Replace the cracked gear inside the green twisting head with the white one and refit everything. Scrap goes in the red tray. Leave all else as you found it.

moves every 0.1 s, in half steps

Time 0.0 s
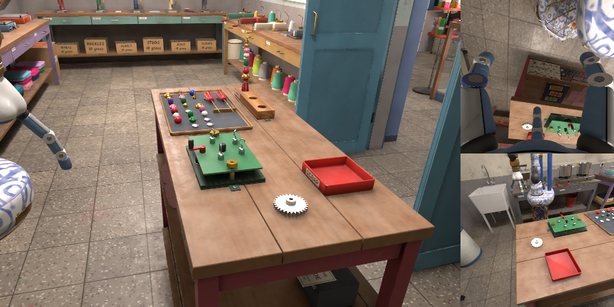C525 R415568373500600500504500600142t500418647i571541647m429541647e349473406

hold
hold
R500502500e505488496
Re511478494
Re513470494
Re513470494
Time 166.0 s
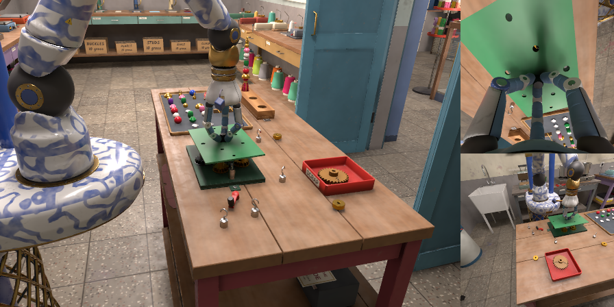C525 R498590465501600500418501557011t500488645i512507646m488507646e452474425

R493502498
Ri466483472
hold
hold
R503498501504508505500
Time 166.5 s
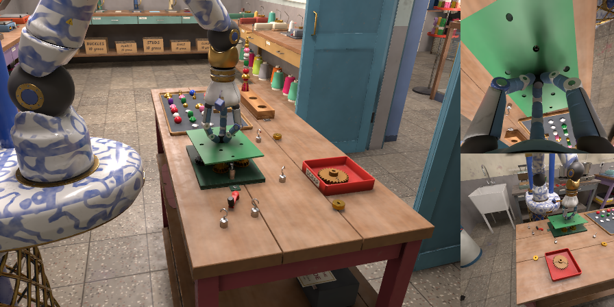C525 R497591465499600500416500555011t500488645i512507646m488507646e452474425

R506500500507512508500
R506502498504508507500
R500506500
R498508501500502500500
R500510500
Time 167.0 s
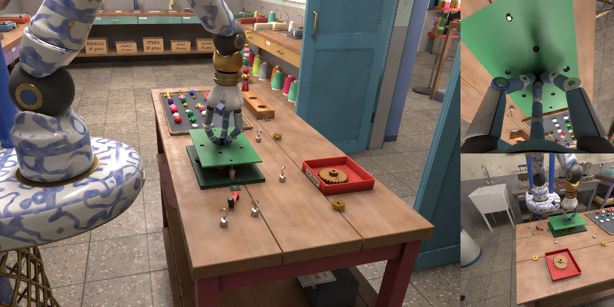C525 R497593465496600502420495559011t500488645i512507646m488507646e455475423

R500514500
R500516500
R497514499
R497510499
R500506500
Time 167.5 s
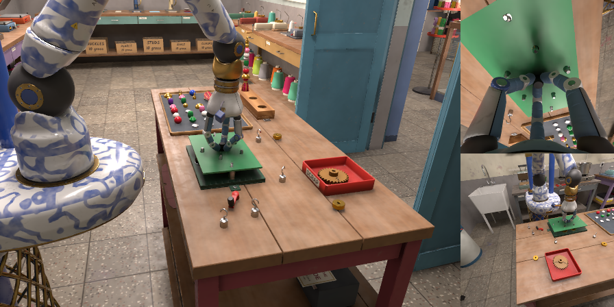C525 R497597465496600502420495559011t500488645i512507646m488507646e457477424

R500504500
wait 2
Rt500513493i481491488m519490488
Rt500499500i499500500m501500500
R500498500i501500500m499500500
Rt500499500i501501500m499500500
R500498500t500499499i501501499m499500499
R500494500t500498499i501501499m498501499
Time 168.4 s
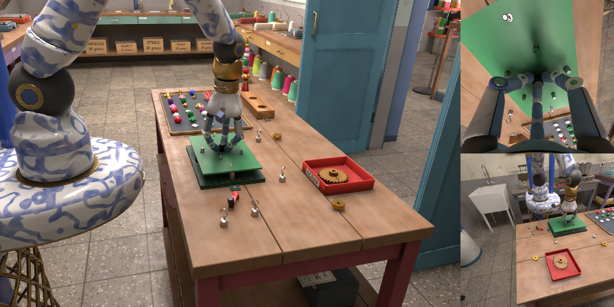C525 R497597465496600502420495559017t500485645i515509646m485508647e458477424

R502476499t500490501i507504500m492505500
R508460506500496500500t500485501i512507500m487507500
R529456530501484497500t500483501i514508500m486508500
R555462555501468497500i510506500
R570476573501458497500
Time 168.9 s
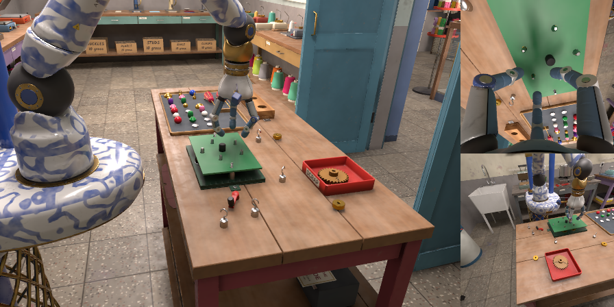C525 R506587473496600502411496545052t500466646i529517646m471517646e458477425

R575490582501454496500
R575498584501454496500
R576502586501454496500
R578502585501454496500
R577504583501454496500
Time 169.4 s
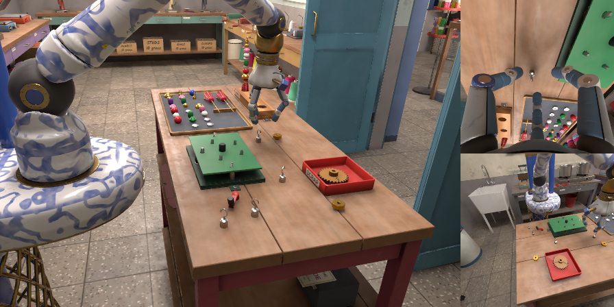C525 R527587495498600500400498504054t500465646i530518646m469518646e475495437

R573518577501454496500
R564532569501458496500
R541540545501474496500
R518540521
R506524506
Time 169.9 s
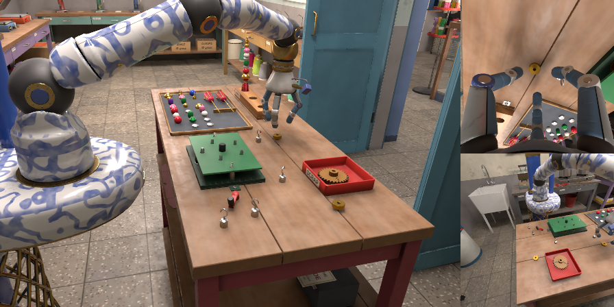C525 R538595508499600499402499479054t500465646i530518646m469518646e483515450

hold
R500502500
R500500500502500499500
hold
hold
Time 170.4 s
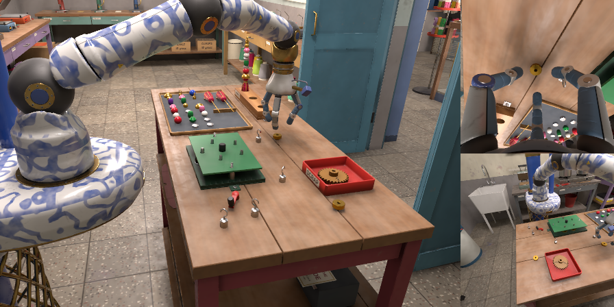C525 R538596508500600500402500479054t500465646i530518646m469518646e483516450

R502512499t500502500i499499500m502499500
R503526501t500507500i494496500m507496500
R503534503t500511500i491494500m510494500
R503536503t500511500i491494500m510494500
R500534500t500501500i499499500m501499500
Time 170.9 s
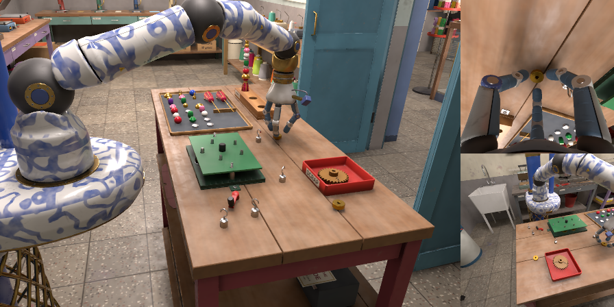C525 R539604508500600500402500479032t500476646i522512646m479512646e485519451

R500528500t500505498i492496497m508496497
R500518500t500503500i497499500m503498500
R500510500t500503501
R500504500t500498501i502501501m499501501
Rt500505498i493496497m507496497
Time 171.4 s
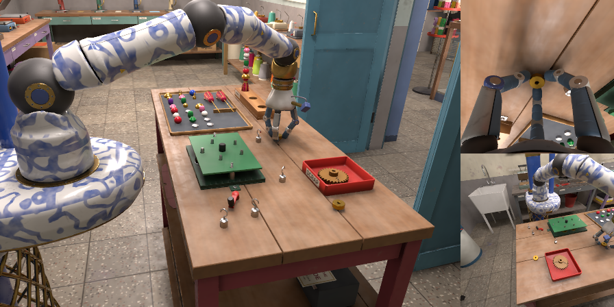C525 R539607508500600500402500479027t500478646i519511646m482510646e485521452

Rt500508496i489494495m511494495
Rt500499501i502501501m499501501
Rt500503499i496498499m505497498
Rt500510496i489493495m512493494
R500496500t500514493i483490491m517490490
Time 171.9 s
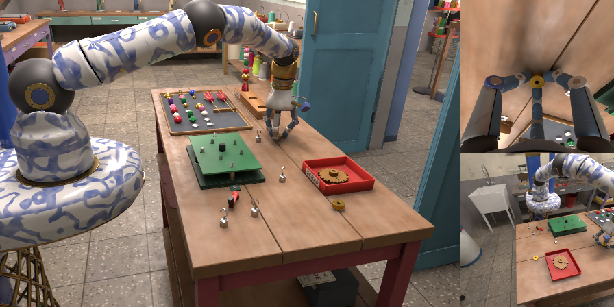C525 R539607508500600500402500479022t500480646i517510645m485509645e485521452

R499478498t500513494
R497456497500498500500m515491491
R485430493500490500500
R471414489500478500500m514491492
R444422477500466500500
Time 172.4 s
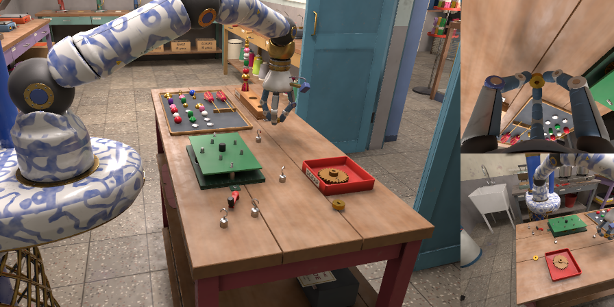C525 R536594507500600500404501471021t500481645i517509645m485509645e482512448

R419446467500456500500
R404472459498450501500
R398490457498450501500
R396498455501450502500
R395500453501450502500
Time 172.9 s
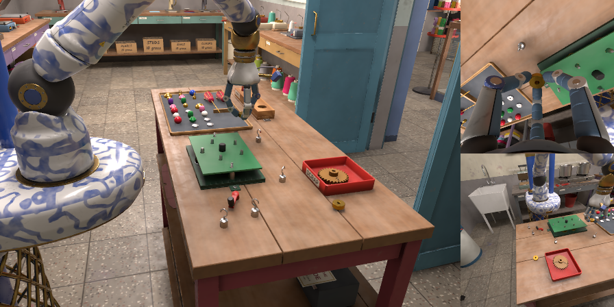C525 R508586495501600500429501430021t500481645i516509645m485508645e472490433

R400508456498452501500
R409518462499456503500e481478458
R436526473499470503500e508502461
R470530485501486502500e522516478
R488522496e520516491
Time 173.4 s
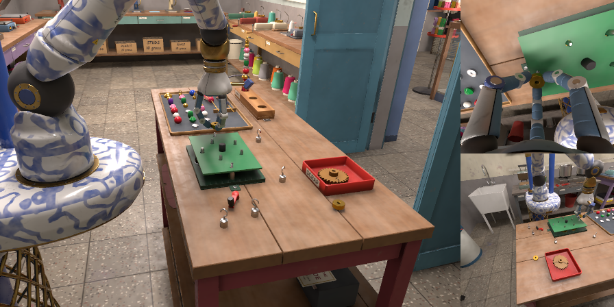C525 R491592488501600500451500413021t500481645i516510645m485508645e468485424

hold
hold
hold
hold
R502504499500482500500t500517492i479487487m520489488
R502510499500468500500t500518491i478486485m521488486e526526485
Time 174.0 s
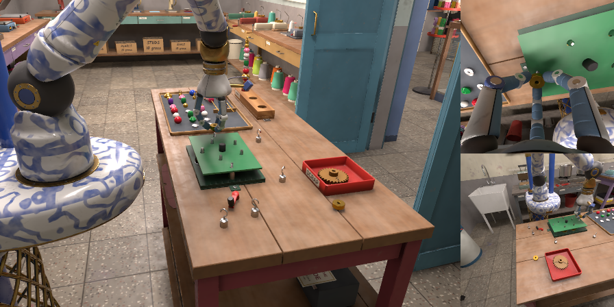C525 R491593488500600500455500410021t500481645i516509645m485508645e470487423

R502512499500478500500e526526485
R500514500500492500500
R498512501
R500510500500504500500
R500508500500526500500
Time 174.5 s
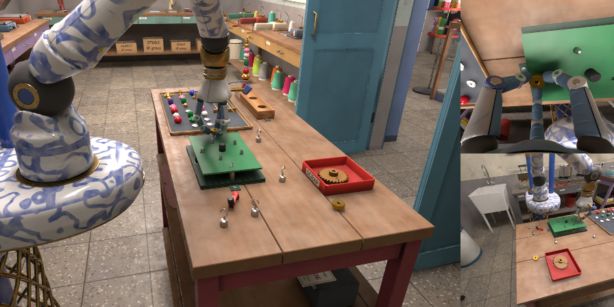C525 R491596488500600499465499406020t500481645i516509645m486508644e474491421

R500504500500554500500
R500500500500584500500
R500502500499604503500
R500500500499612503500
R502500499498614501500
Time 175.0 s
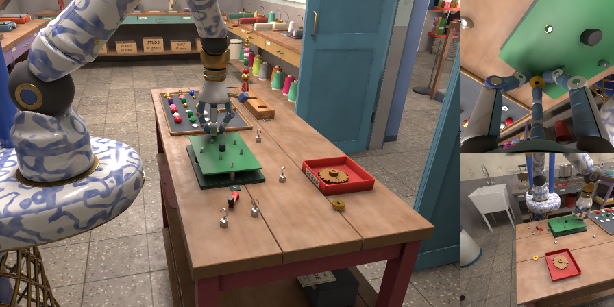C525 R491597488500600500413500450020t500481645i516509645m486509645e468486427

R501502497498616501500
R499502498498614501500
R499502498499614503500
R499502498499614503500
R499502496498614501500
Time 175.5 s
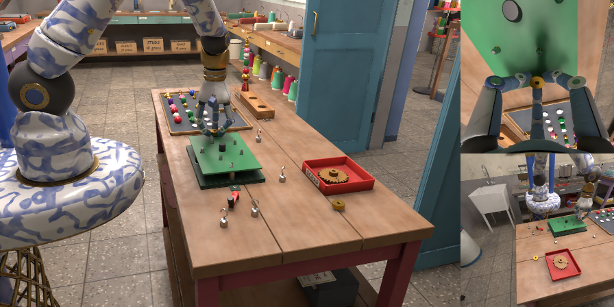C525 R491597488500600500421500561020t500481645i516509645m485509645e461481435

R499502496498616501500
R499502496499616503500
R499502496499616503500
R497502497499614503500m521486487
R497502497498614501500
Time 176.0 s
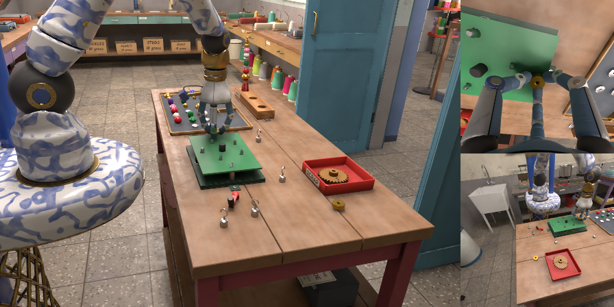C525 R492597488500600500506500600020t500481645i516509645m485509645e455479441

R497502497498614501500
R497502499498614501500
R497502499499614503500
R497502499501614502500
R497502499500614500500
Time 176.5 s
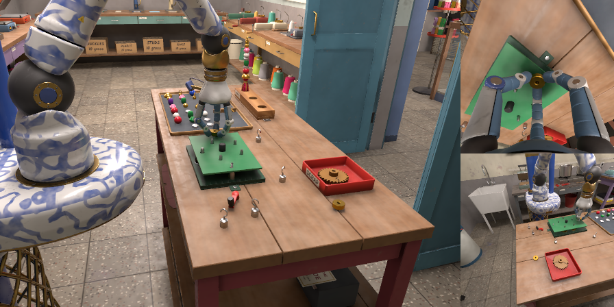C525 R491597488500600500594500533020t500481645i516509645m485509645e449478447

R497502499498616501500
R497502499498614501500
R497502499498614501500
R497502499500614500500
R500502500500614500500
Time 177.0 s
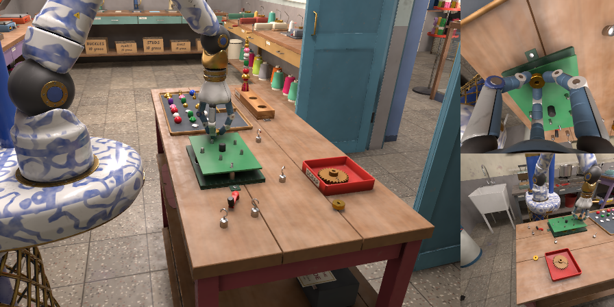C525 R491597488500600500574500433020t500481645i516509645m486509645e444478453

R500502500498614501500
R500502500498614501500
R500502500500616500500
R502502499500614500500
R501502497498614501500
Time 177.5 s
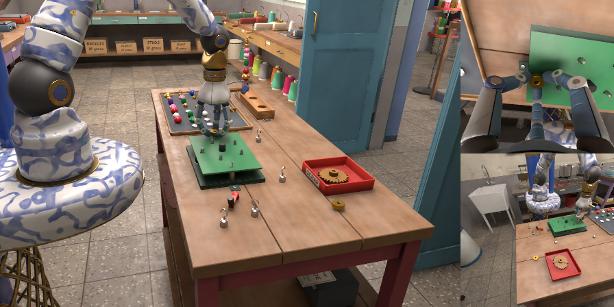C525 R491597488500600500477500403020t500481645i516509645m485508645e439479459

R501502497498612501500
R501502497498594501500
R503502497497570499500e480512528
R503502497497538499500
hold
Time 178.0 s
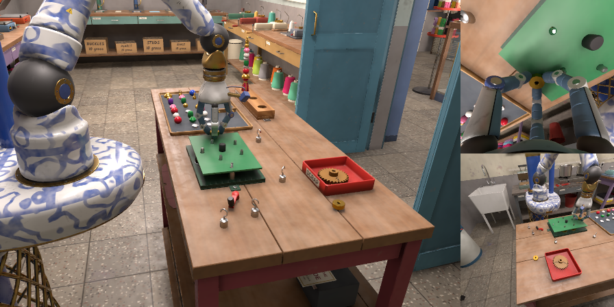C525 R491596489500600500417500445020t500481645i515509644m485508645e434481465

hold
Rt500514493i484489490m517490490e496504506
R502500495500494500500t500505498i494496497m506496497
R502498495500474500500t500499500i501500500m499500500e498502505
R503498497500446500500t500499500i501501500m499501500
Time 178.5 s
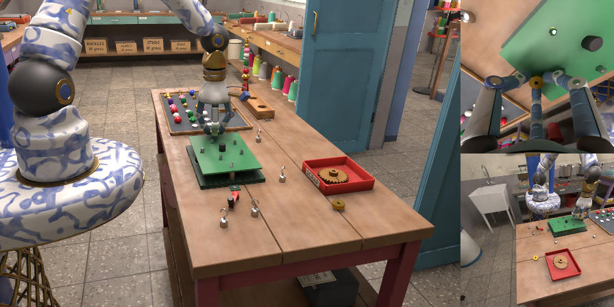C525 R491596489500600500421500439023t500480646i515510645m482508646e433481466

R501498497500416500500t500499500i502500500m500501500
R501498497500394500500t500498500i502501500m500502500
R500500500500386500500t500497499i503501500m499502499
R500500500500386500500
R500498500500386500500
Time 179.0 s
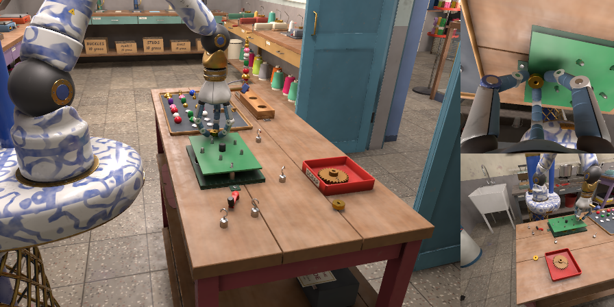C525 R491596488500600499502499400029t500476645i519511645m481510645e438479460

R500498500502386499500t500499501i502501501m497502501
R500500500503386501500t500498501i503502501m497502501
R500500500501386502500t500498501i503502501m497502501
R500500500500386500500i503501501
R500498500502386499500t500499501
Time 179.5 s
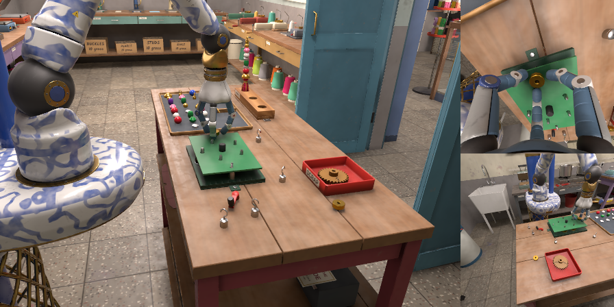C525 R491596488500600499589500454036t500474646i522513646m477513646e443478454

R500498500502386499500
R500500500500388500500
R500500500500386500500
R500500500500386500500
R500500500503386501500
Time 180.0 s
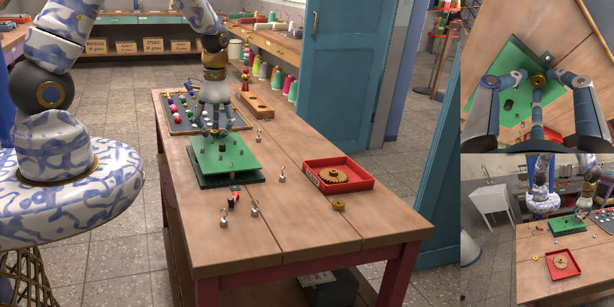C525 R491596488500600499583500556037t500473647i523513646m477513646e448477448

R500500500501386502500
R500498500500386500500
R500498500502386499500
R500500500502386499500
R500500500502386499500
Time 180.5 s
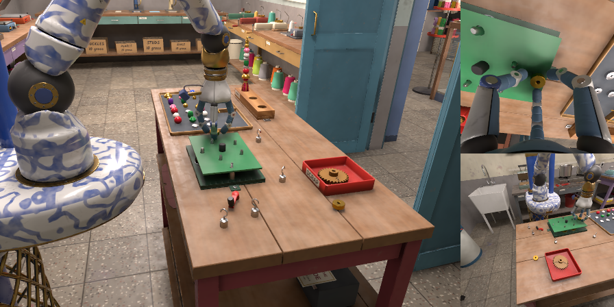C525 R491596488500600500501500600037t500473647i523513646m477513646e453478442

R500500500502386499500
R500500500502386499500
R500500500500388500500e516506484
R500498500499386498500
R500498500502386499500
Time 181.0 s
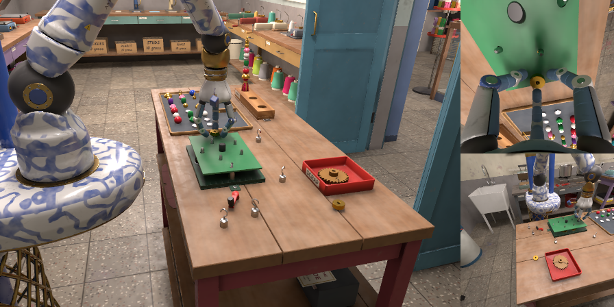C525 R492596488500600499413500549037t500473647i523513646m477513646e459480437

R500500500502386499500
R500500500502386499500
R500498500502386499500e531518468
R500498500502386499500
R502500499502390499500
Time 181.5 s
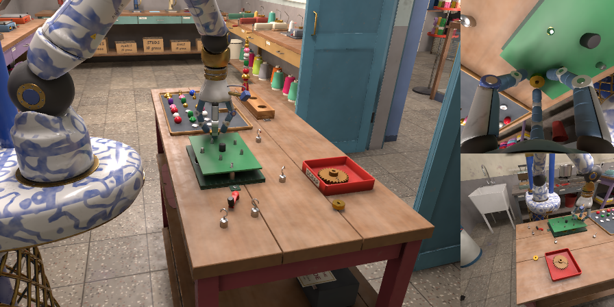C525 R492596488500600500421500438037t500473647i523513646m477513646e466484429

R500500500502408499500e530524471
R500500500502430499500e536530464
R500498500502462499500
hold
R498500501
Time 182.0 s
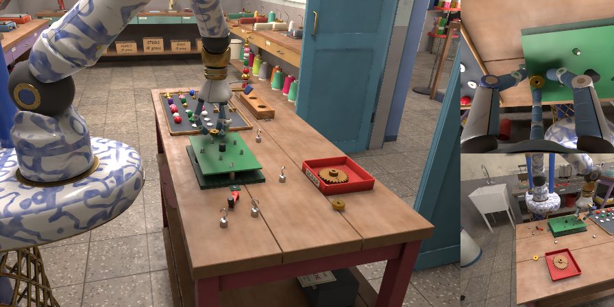C525 R492596488500600500464500407037t500473647i523513646m477513646e472489423

hold
Rt500503500i498499500m502499500
R500502500t500505500i496498500m504498500e509508495
Rt500505500e512514492
R499504498t500505500i496498500m504498500
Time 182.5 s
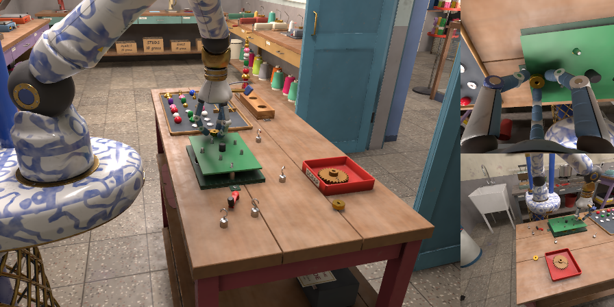C525 R492597488500600500463500407029t500478647i520511646m480511646e474490422

R498502501t500505500i496498500m504498500e509510495
Rt500505500i496498500m504498500e509508495
Rt500500499i496498500m504498500
Rt500508496i491495495m509495495
R500500500500504500500t500516492i482489489m519489489
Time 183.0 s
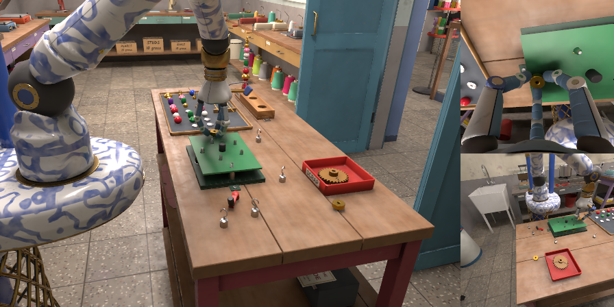C525 R492597488500600500463500407022t500481646i516510646m483510646e475491421

R500500500500526500500t500522489i475485483m525485483
R500500500498552501500t500521489i476486484
R500500500498582501500
R499500498498604501500
R499500498498612501500
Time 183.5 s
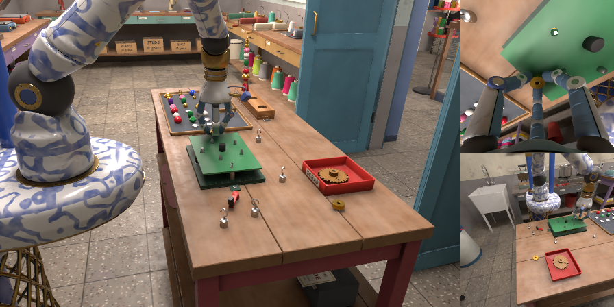C525 R492597488500600500413500451020t500482646i516509646m484510646e471487425

R500500500498614501500
R500500500498614501500
R500500500499614503500
R500500500499614503500
R500500500498614501500
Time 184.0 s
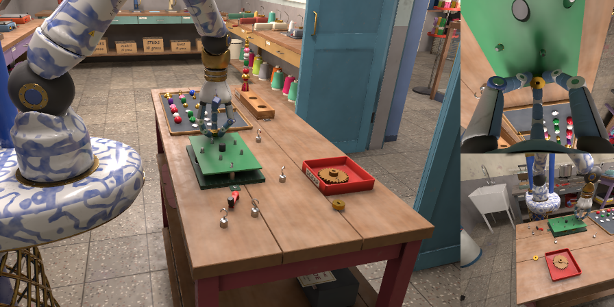C525 R492597488500600500416500554020t500483646i516509646m484510646e463482433

R500500500498616501500i475488484m523484484
R500500500498614501500
R500500500498614501500
R500500500498614501500
R500500500500614500500
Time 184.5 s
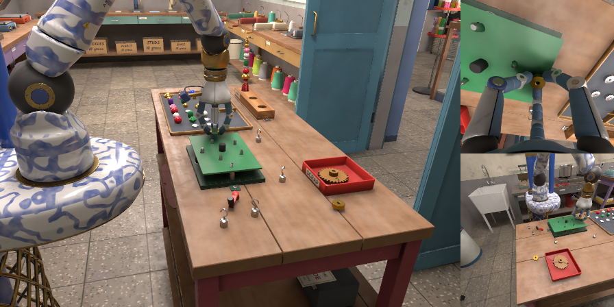C525 R491597488500600499507501600020t500483646i516509646m484509646e456479440

R500500500500614500500
R502500499498614501500
R502500499499614503500
R502500499500616500500
R502500499500616500500
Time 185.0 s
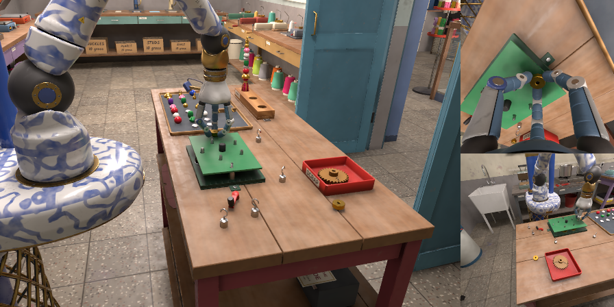C525 R491597488500600500586500551020t500482646i516509646m484509646e451478446

R502500499498614501500
R502500499498614501500
R502500499500614500500
R501500497500614500500
R501500497498614501500
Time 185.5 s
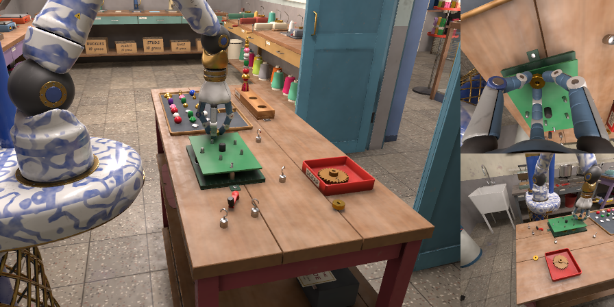C525 R491597489500600500586500449020t500482646i516509646m484509646e446478451

R503500497498614501500
R501500497497614499500
R501500497497614499500
R501500497498616501500
R501500497500614500500
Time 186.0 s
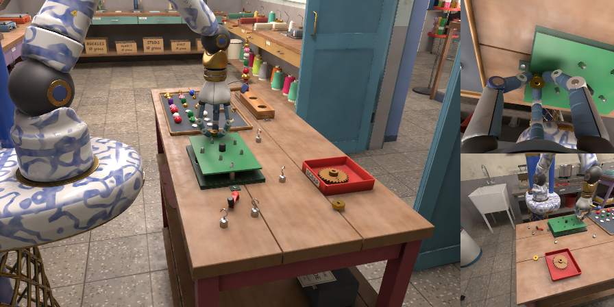C525 R491597489500600500485500401020t500482646i516509645m483509646e440479458

R501500496498614501500
R501500496498610501500
R501500497498592501500
R501500496497570499500e481510524
R501500497497538499500
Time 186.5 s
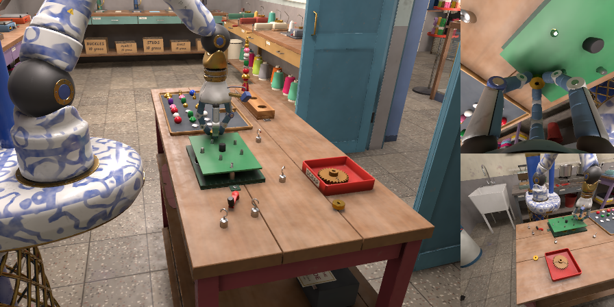C525 R491597489500600500417500444020t500482646i515510645m483509646e435481464

R501500497
R501500497500502500500
hold
Rt500515493i482490490m519488489
Rt500505498i494496497m507496497e496504508
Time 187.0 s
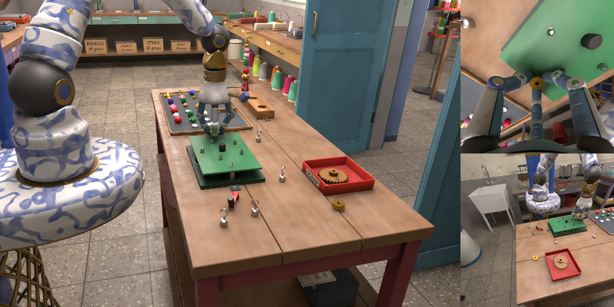C525 R491596489500600500415500447020t500482646i515510645m483509646e434481464

R501498497498494501500t500499500i501500500m499500500
R501498497500472500500t500499500i501501500m499500500e496502506
R501496497500446500500t500499500i501501500m499501500
R499498498500418500500t500498500i502501500m500501500
R499498498500396500500t500494499i505502500m497503499
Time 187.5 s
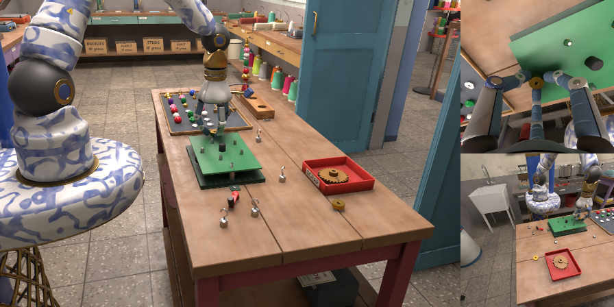C525 R491596488500600500450500414027t500479647i517511646m479511647e435481464

R500500500500388500500t500493499i506502500m496504499
R498500501500386500500t500494500i505502501m497503500
R498498501501386502500t500498501m499501501
R500498500501384502500
R500500500502384499500i501500500
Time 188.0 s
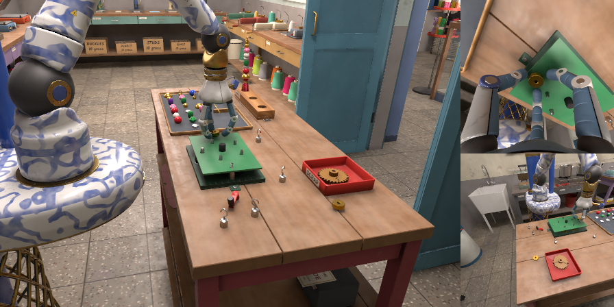C525 R491596488500600499552499415038t500473647i523513647m476514647e440479457

R500500500502386499500
R500500500502386499500
R500500500501386502500
R500500500501386502500
R500500500502386499500
